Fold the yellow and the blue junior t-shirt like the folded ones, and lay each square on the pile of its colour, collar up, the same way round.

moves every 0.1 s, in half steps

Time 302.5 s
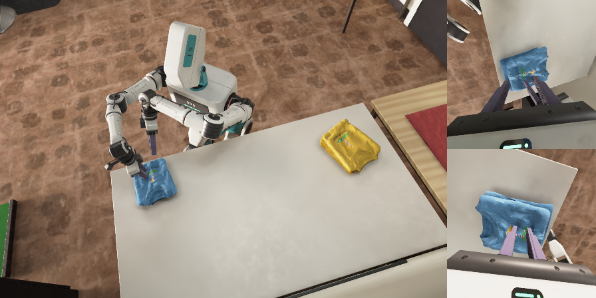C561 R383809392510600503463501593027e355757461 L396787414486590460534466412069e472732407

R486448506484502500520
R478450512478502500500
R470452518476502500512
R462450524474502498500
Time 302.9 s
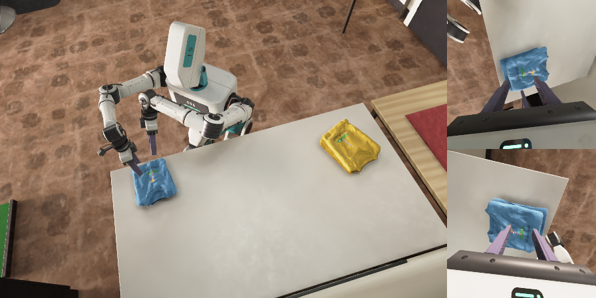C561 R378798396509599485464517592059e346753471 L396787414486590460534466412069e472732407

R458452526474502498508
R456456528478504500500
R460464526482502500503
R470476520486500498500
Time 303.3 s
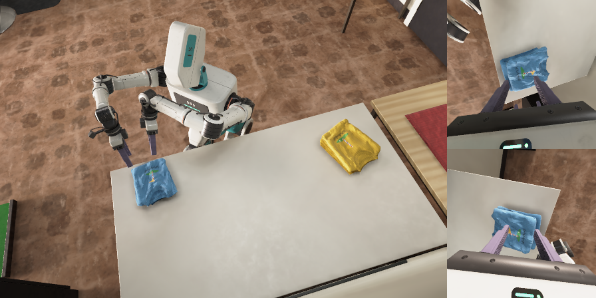C561 R369789402509595469466533588070e336752486 L396787414486590460534466412069e472732407

R482486512492500498500
R492494504
R498498500
hold
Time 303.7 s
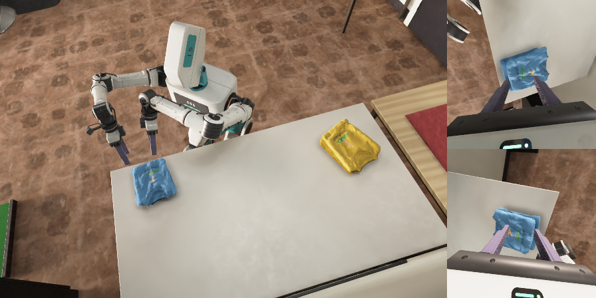C561 R367787403510594467466535587070e334753489 L396787414486590460534466412069e472732407

hold
hold
hold
hold
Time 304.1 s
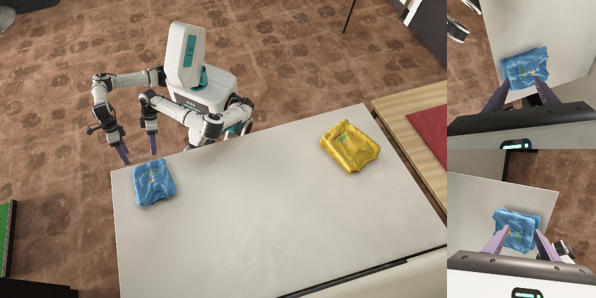C561 R367788403510594467466535588070e334753489 L396787414486590460534466412069e472732407

hold
hold
hold
hold
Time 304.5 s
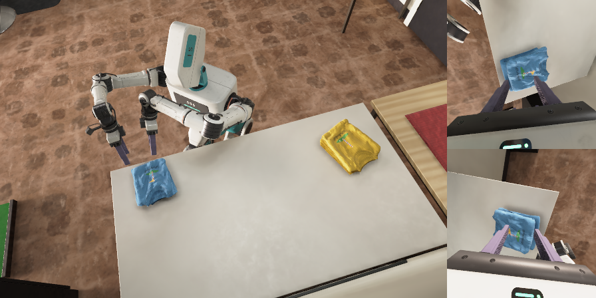C561 R367788403510594467466535588070e334753489 L396787414486590460534466412069e472732407

done
